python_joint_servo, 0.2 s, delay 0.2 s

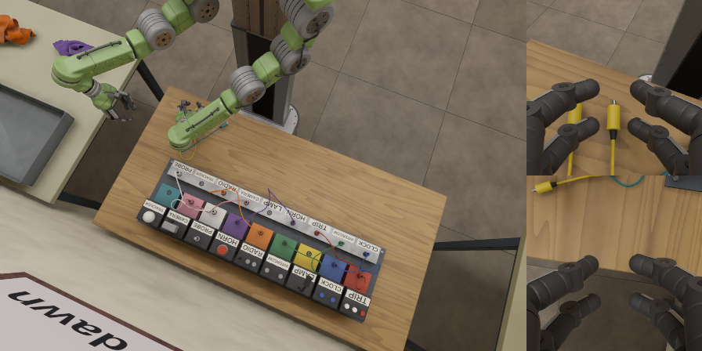R joints 33 -15 85 30 79 -151 25, 433 -348 172, -6 34 -94, 98 18 0, 24, tips 18 -20 147, 18 20 147, -18 20 147, -18 -20 147. L joints -38 12 44 18 88 -126 12, 276 -171 61, -72 -30 -62, -38 92 0, 24, tips 18 20 147, 18 -20 146, -18 -20 146, -18 20 147. Torso joints 786. Base. Camera 704 339 1237, -23 -10 -97, -40 92 0
right.servo_j([0.568, -0.259, 1.489, 0.530, 1.371, -2.634, 0.432])
right.gripper.move(0.024)
right.move_thumb(0.018, -0.020, 0.147)
right.move_index(0.018, 0.020, 0.147)
right.move_middle(-0.018, 0.020, 0.147)
right.move_ring(-0.018, -0.020, 0.147)
left.servo_j([-0.660, 0.204, 0.762, 0.311, 1.536, -2.194, 0.207])
left.gripper.move(0.024)
left.move_thumb(0.018, 0.020, 0.147)
left.move_index(0.018, -0.020, 0.146)
left.move_middle(-0.018, -0.020, 0.146)
left.move_ring(-0.018, 0.020, 0.147)
torso.move(0.786)
base.move(0.000, 0.000, 0.000)

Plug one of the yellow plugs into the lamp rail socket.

right.servo_j([0.568, -0.254, 1.486, 0.527, 1.372, -2.634, 0.431])
left.servo_j([-0.662, 0.221, 0.737, 0.312, 1.521, -2.180, 0.194])
left.gripper.move(0.019)
left.move_thumb(0.018, 0.017, 0.146)
left.move_index(0.018, -0.017, 0.146)
left.move_middle(-0.018, -0.017, 0.146)
left.move_ring(-0.018, 0.016, 0.146)
